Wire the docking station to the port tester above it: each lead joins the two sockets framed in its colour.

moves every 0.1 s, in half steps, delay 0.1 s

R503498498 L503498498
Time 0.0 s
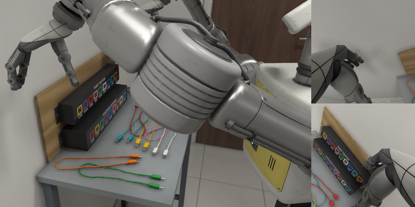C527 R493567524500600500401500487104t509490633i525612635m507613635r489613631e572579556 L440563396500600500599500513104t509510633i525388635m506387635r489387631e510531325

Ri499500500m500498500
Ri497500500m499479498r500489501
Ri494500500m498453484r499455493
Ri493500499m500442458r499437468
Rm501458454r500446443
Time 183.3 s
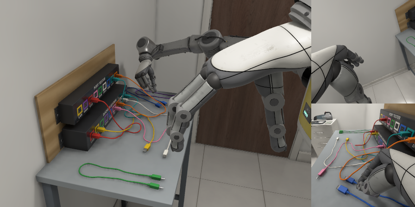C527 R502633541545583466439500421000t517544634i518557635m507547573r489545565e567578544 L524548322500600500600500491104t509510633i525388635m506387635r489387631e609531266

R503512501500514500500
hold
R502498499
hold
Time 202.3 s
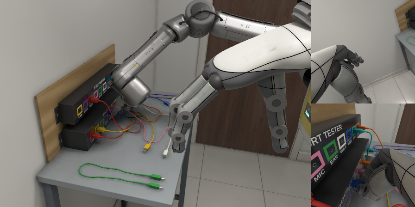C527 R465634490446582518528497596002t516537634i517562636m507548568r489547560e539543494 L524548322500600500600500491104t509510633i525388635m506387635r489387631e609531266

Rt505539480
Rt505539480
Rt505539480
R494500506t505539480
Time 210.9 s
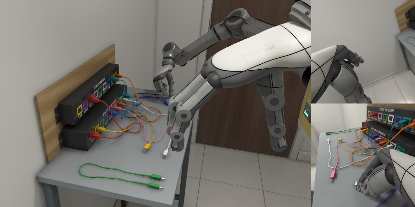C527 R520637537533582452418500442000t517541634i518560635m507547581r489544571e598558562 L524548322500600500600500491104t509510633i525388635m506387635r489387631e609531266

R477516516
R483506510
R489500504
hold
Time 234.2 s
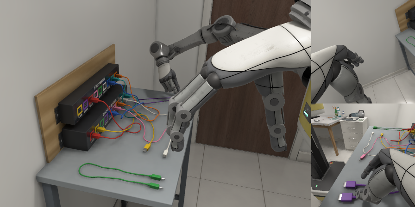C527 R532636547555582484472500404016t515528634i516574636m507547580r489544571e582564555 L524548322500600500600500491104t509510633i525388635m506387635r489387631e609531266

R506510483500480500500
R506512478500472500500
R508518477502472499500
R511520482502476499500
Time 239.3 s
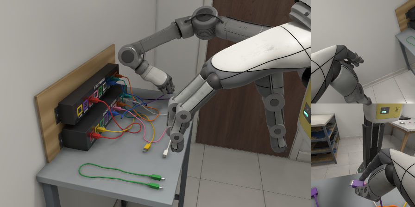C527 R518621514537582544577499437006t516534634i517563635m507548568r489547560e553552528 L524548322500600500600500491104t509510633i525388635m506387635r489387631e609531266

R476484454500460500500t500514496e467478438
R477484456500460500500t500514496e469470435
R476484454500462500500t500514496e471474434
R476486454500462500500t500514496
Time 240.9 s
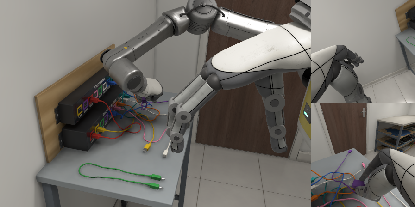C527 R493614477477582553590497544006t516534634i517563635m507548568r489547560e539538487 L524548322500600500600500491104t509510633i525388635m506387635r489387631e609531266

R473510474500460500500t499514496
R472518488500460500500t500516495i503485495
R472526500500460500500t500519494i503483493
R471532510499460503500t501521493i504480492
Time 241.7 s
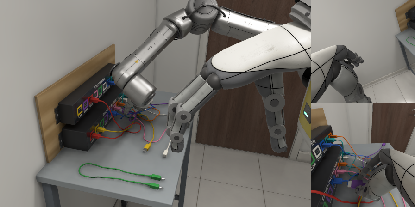C527 R479624475452582532552497586005t516534634i522563636m507548568r489547560e539537483 L524548322500600500600500491104t509510633i525388635m506387635r489387631e609531266

R470534517500466500500t502529488
R469528515500474500500t502529488
R471524514500482500500t502529489
R475516512499490503500t502529489
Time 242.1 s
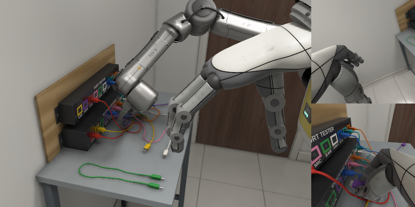C527 R472631477447582521532496595005t516534634i517563635m507548568r489547560e539539486 L524548322500600500600500491104t509510633i525388635m506387635r489387631e609531266

R480512509499496503500t502529489
R487506505t503527490i505476489
R493502504t502519494i503484494
Rt501515496i502487496
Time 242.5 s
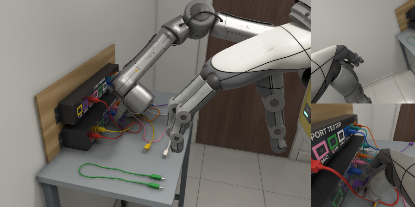C527 R468634478445581520529496596005t516534634i517563635m507548568r489547560e538542486 L524548322500600500600500491104t509510633i525388635m506387635r489387631e609531266

R501498502t501515496
Rt501515496
Rt501515496
Rt502515496
Rt502515496
R502500503t502515496
Rt502516496
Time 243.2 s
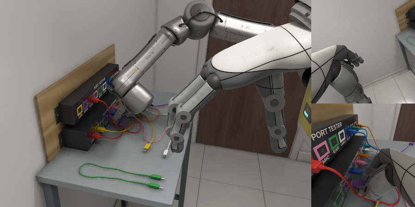C527 R467634478445581520529497596006t516534635i517564636m507548568r489547560e538542486 L524548322500600500600500491104t509510633i525388635m506387635r489387631e609531266

Rt502516495i503485495
R504498502t502516495
Rt502516495
Rt502515496
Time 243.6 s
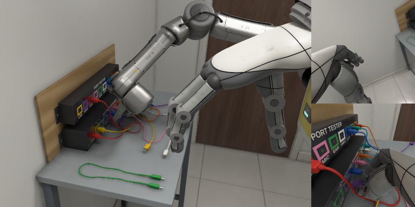C527 R467634479445581520529497596006t516535635i518564636m507548568r489547560e538542486 L524548322500600500600500491104t509510633i525388635m506387635r489387631e609531266

Rt502515496
R499498503t502515496
R496500505499500498500t502516496
R493500504497500499500t502516495
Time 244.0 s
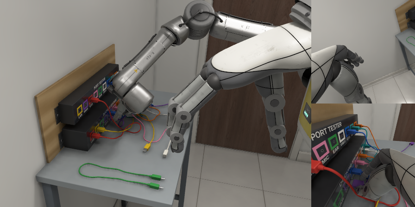C527 R467634479445581520529497596006t516534635i518564636m507548568r489547560e538542487 L524548322500600500600500491104t509510633i525388635m506387635r489387631e609531266

R491500505t502516495
R492498507497500502500t502516495
R494498506492500502500t502516495
R496498505496500500500t502517495i502483494
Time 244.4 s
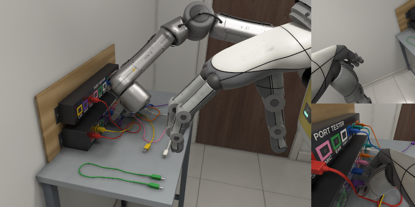C527 R465634479446582518529498596005t516535635i518564636m507548568r489547560e538543487 L524548322500600500600500491104t509510633i525388635m506387635r489387631e609531266

R497500502508500498500t502520494i502480493
R496500500514500497500t502523492i503477491
Rt503525491i504475490
R498498504503500501500t503528489i505472488
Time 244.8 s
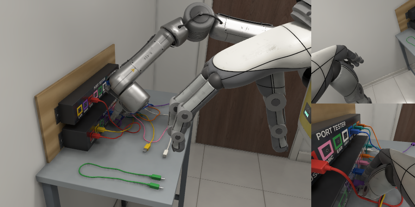C527 R465634479447582520529495596005t516535635i517564636m507548568r489547560e537544485 L524548322500600500600500491104t509510633i525388635m506387635r489387631e609531266

Rt503531488i505469486
Rt504530488
Rt503530488
Rt505540480i507460478
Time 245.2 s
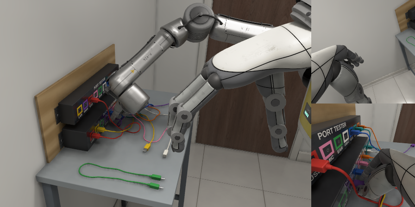C527 R465634479447582521529494595005t516535635i518564636m507548568r489547560e537544485 L524548322500600500600500491104t509510633i525388635m506387635r489387631e609531266

Rt506543479i508458476
R498500504495500503500t506543478i508458475
R497500506486500503500t506543478
R495498507490500503500t506543478i509457475
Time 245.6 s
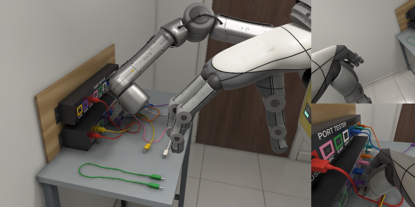C527 R464634479446582519529497596004t516536634i517564636m507548568r489547560e537544485 L524548322500600500600500491104t509510633i525388635m506387635r489387631e609531266

R494498506506500499500t506543478
R492500502512500498500t506543478
R491502505504500500500t506543478
R491502508495500503500t506543478
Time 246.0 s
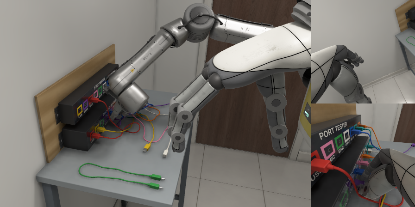C527 R464634479447582521529495596004t516537634i517565636m507548568r489547560e537545485 L524548321500600500600500491104t509510633i525388635m506387635r489387631e609531266

R488502507t506542478
R486502508t506542478
R486504508t505542478
R489506509t505542478
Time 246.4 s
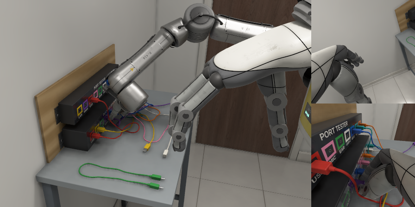C527 R463634480446582518529498596004t516537634i517565636m507548568r489547560e537545486 L524548322500600500600500491104t509510633i525388635m506387635r489387631e608531266

R492502509t505542478
R490502510t505542479
R485502511t505542478
R484502509t505542478
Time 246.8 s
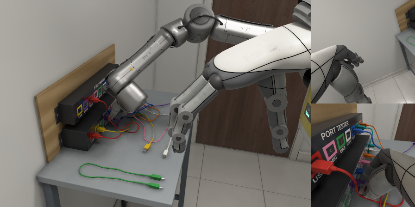C527 R463634480446582518529497596003t516537634i517565636m507548568r489547560e537545486 L524548322500600500600500491104t509510633i525388635m506387635r489387631e608531266

Rt506542478
Rt506542478
Rt506542478
Rt506542478
R492502507t506542478
R506500503500500500500t506542478
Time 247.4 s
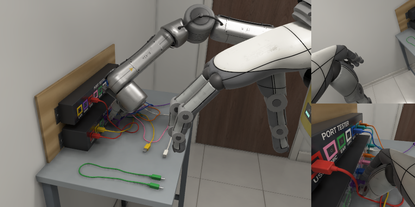C527 R462634480446582518529497596003t516537634i517565636m507548568r489547560e537546486 L524548322500600500600500491104t509510633i525388635m506387635r489387631e608531266

R512498500t506542478
Rt505542478
Rt506542479
Rt506542478
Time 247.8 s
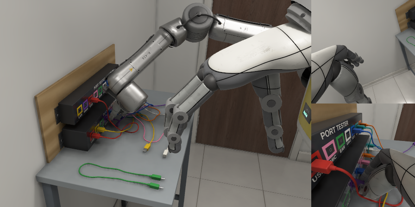C527 R463634479446582518529497596003t516537634i517565636m507548568r489547560e537544486 L523548322500600500600500491104t509510633i525388635m506387635r489387631e608531266

Rt506542478
R505498501t505538481i508460478m500500501r500499501
R501498502t502521492i504476490m500498504r500498504
R504496502t499501499i500498498m499500506r500496508
R512490500t499493500i499506499m499499507r500498507
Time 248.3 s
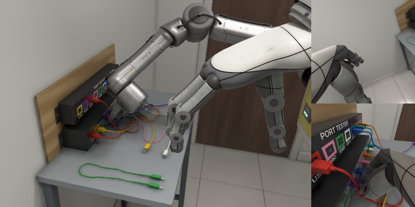C527 R463634479446582519529497596004t516537634i517565636m507548569r489546562e537544486 L524548322500600500600500491104t509510633i525388635m506387635r489387631e609531266

R519482496t500499500i499500499m500500505r500499506
R526470492500502500500t500497500i499503500r500500504
R528466493499506503500m500500502
R532462491499514505500m500500502
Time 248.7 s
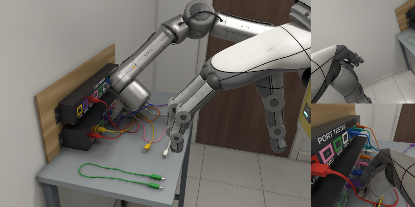C527 R466631479446582519529497596008t516533634i517568635m507547576r489543570e538541487 L524548322500600500600500491104t509510633i525388635m506387635r489387631e609531266

R533464490499522510500m500500502
R535466489498530513500m500500502
R536466486499536514500m500500502
R537466488499538514500
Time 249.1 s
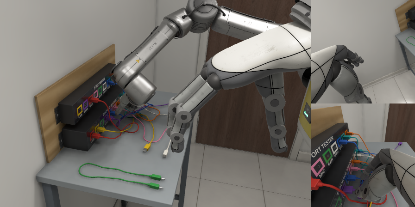C527 R472624476444579526542501591011t515531634i516570635m507547578r489543571e539536486 L524548322500600500600500491104t509510633i525388635m506387635r489387631e609531266

R535468489499538514500
R535468489497538515500
R534468487497536515500
R534468487497536515500
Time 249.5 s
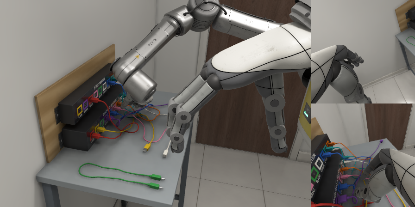C527 R479617474445573540564507576011t515531634i516570635m507547580r489543571e540534484 L524548322500600500600500491104t509510633i525388635m506387635r489387631e609531266

R533472486498538513500
R530476480497538511500
R525482474493538508500e496506477
R521488472491538505500e496506468
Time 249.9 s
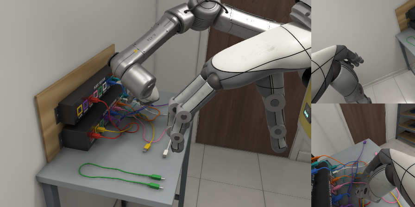C527 R486611471450569552581516557011t515531634i516570635m507547580r489543571e540534482 L524548322500600500600500491104t509510633i525388635m506387635r489387631e609531266

R518494467490538503500e495512466
R516496463490536503500
R514498464490536503500
R515500466489538504500
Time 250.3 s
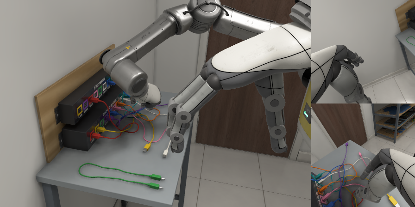C527 R490609464463571560592521532011t515531634i516570635m507547580r489543571e539535476 L524548322500600500600500491104t509510633i525388635m506387635r489387631e609531266

R515502466489538504500
R515504466489538504500
R515506466489538501500
R516506468489538501500
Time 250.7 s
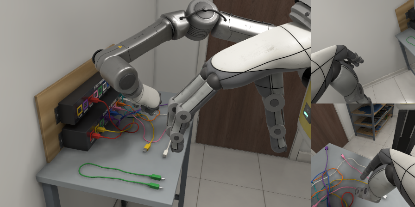C527 R493610456478575562597525504011t515531634i516570635m507547580r489543571e537540474 L524548322500600500600500491104t509510633i525388635m506387635r489387631e609531266

R516506468489536504500
R516506468489536504500
R516506468489538504500
R516510468489538501500
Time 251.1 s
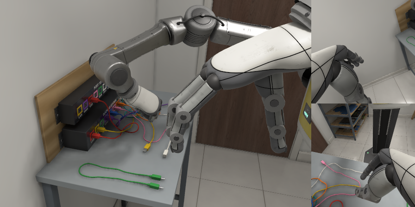C527 R497612449493579561593527476011t515531634i516570635m507547580r489543571e536545474 L524548322500600500600500491104t509510633i525388635m506387635r489387631e609531266

R516510468489538501500
R516510468489538504500
R515510470489538504500
R516510472489538504500
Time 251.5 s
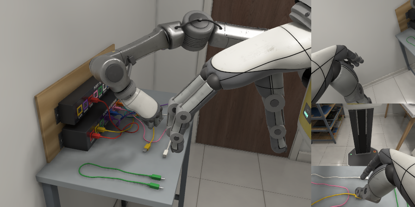C527 R500614441508583555583526450011t515531634i516570635m507547580r489543571e536549477 L524548322500600500600500491104t509510633i525388635m506387635r489387631e609531266

R516512472488538502500
R516512472488538502500
R512512472488538500500
R510514473489536497500
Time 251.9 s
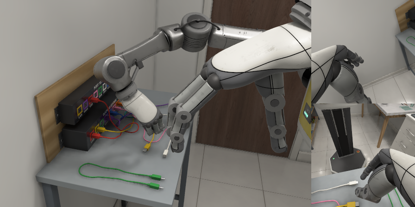C527 R503617435519587545565522428011t515531634i516570635m507547580r489543571e536552483 L524548322500600500600500491104t509510633i525388635m506387635r489387631e609531266

R507514475488536495500
R503514477489536493500
R501516478489538493500
R501516478490538490500
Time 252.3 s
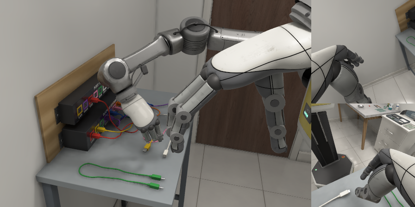C527 R504620428533589531545515412011t515531634i516570635m507547580r489543571e536556488 L524548322500600500600500491104t509510633i525388635m506387635r489387631e609531266

R502516480490536490500
R502518480491536492500
R502520480492538491500
R504522479492538491500
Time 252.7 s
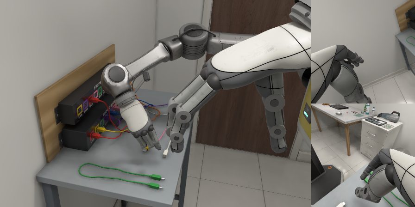C527 R505624423545588515521506402011t515531634i516570635m507547580r489543571e537562494 L524548322500600500600500491104t509510633i525388635m506387635r489387631e609531266

R505522481493538492500
R505522481493538492500
R500524484495536491500
R494526485496532493500
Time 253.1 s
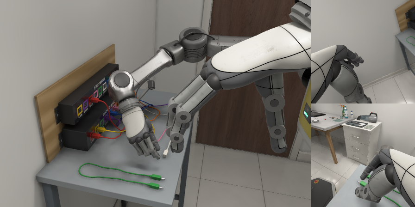C527 R505628417553585498494502400011t515531634i516570635m507547580r489543571e539567500 L524548322500600500600500491104t509510633i525388635m506387635r489387631e609531266

R485526490497524495500
R480526493498516497500
R482524497499508498500
R487516498
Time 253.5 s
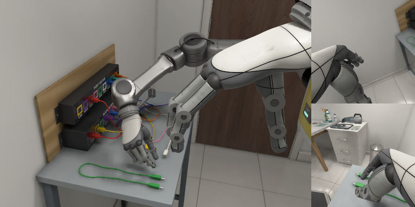C527 R502634414556582487476501403011t515531634i516570635m507547580r489543571e539572502 L524548322500600500600500491104t509510633i525388635m506387635r489387631e609531266

R495508499498500501500
hold
R502498503
hold
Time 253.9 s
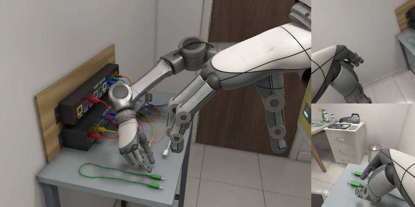C527 R500636413556582486475500403011t515531634i516570635m507547580r489543571e539575500 L524548322500600500600500491104t509510633i525388635m506387635r489387631e609531266

hold
R503502498
R506506494
R510510490
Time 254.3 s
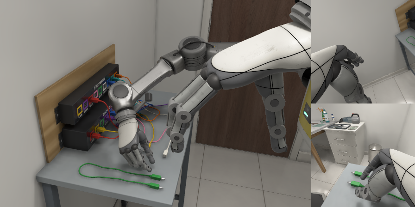C527 R500636414556582486475500403011t515531634i516570635m507547580r489543571e539575500 L524548322500600500600500491104t509510633i525388635m506387635r489387631e609531266

R513514486
R512518489
R511518491
R510516497
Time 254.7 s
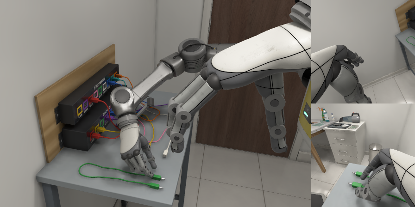C527 R502640411556582486475500403011t515531634i516570635m507547580r489543571e539577499 L524548322500600500600500491104t509510633i525388635m506387635r489387631e609531266

R509514499
R507510500
R505506501
hold
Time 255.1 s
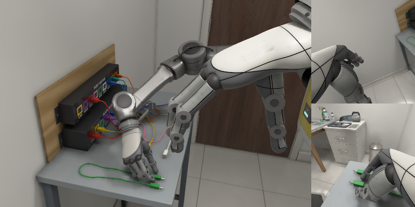C527 R503643410556582486475500403011t515531634i516570635m507547580r489543571e539579498 L524548322500600500600500491104t509510633i525388635m506387635r489387631e609531266

hold
R503500501t500503500i500496500
Rt500504500i500495500
Ri501495500
Rt501504500i501494500
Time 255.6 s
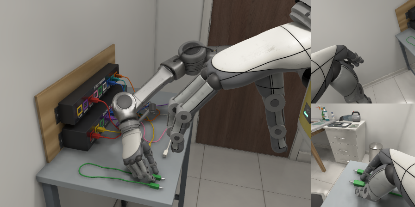C527 R503643410556582486475500403008t516533634i517567636m507547580r489543571e539579498 L524548322500600500600500491104t509510633i525388635m506387635r489387631e609531266

Rt501504500i501495500
Ri500495500
Rt500499500
Rt501510497i502489496m500500499r500500499
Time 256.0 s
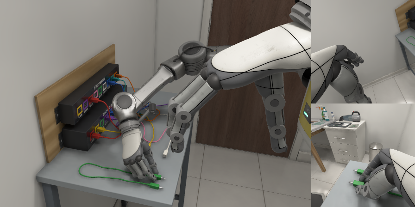C527 R503643410556582486475500403002t516536634i517562636m507547580r489543571e539579498 L524548322500600500600500491104t509510633i525388635m506387635r489387631e609531266

Rt502520493i504480491m500500497r500500497
Rt503529488i505474487m500500496
R501496502t503528488r500500497
R499490503t503525490i503478490m500500497r500500497
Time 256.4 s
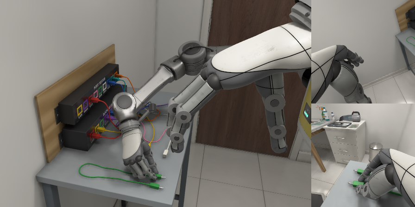C527 R503643410556582486475500403000t516537634i519559635m507547577r489543569e539579498 L524548322500600500600500491104t509510633i525388635m506387635r489387631e609531266

R495480503t502516495i502486495m500500497r500500497
R490470506t501512496i502489496m500500497r500500497
R487466505t501512497m500500497r500501497
R489468504t501512496m500500497r500501497
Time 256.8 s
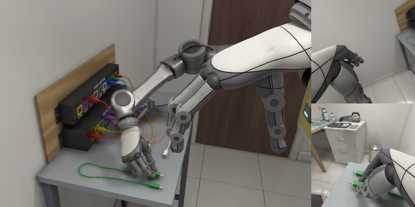C527 R502640410556582486475500403000t516538634i518560636m507547573r489543565e539577498 L524548322500600500600500491104t509510633i525388635m506387635r489387631e609531266

R493478504t501513496m500500497r500501497
Rt501513496m500500497
Rt501513496m500501497r500501498
Rt501513496
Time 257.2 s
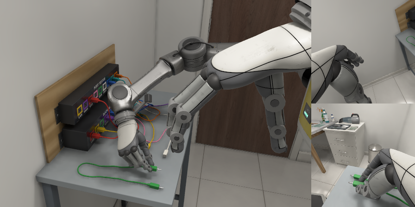C527 R500636411556582486475500403000t516537634i518560635m507547570r489545562e538575498 L524548322500600500600500491104t509510633i525388635m506387635r489387631e609531266

Rt501513496m500501499r500502499
R505496501501498502500t501513496
R508494502501494502500t501513496
R517486502502484503500t501513496
R527478498501474506500t501513496
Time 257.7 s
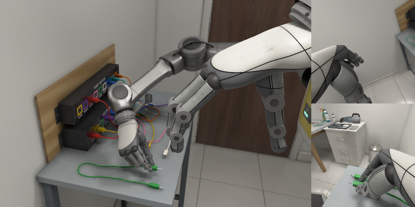C527 R500636411555582487477500403001t516537634i518560635m507548568r489547560e538574498 L524548322500600500600500491104t509510633i525388635m506387635r489387631e609531266

R532472500502466508500t501514496i502487495
R533472502504464507500t501513496i502488496
R526472506504462507500t501515495i502485494
R516472512506460506500t502518494i503483493
